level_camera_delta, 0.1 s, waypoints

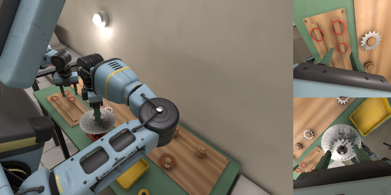R -155 491 494, 2 100 -5, 31 -6 -95, 72. L -368 602 739, 1 100 0, 93 -1 36, 52. Base. Camera 652, 6 62 78, 100 -10 0

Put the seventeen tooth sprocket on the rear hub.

R500501499501500500487 L500500499500501500500 B500500500
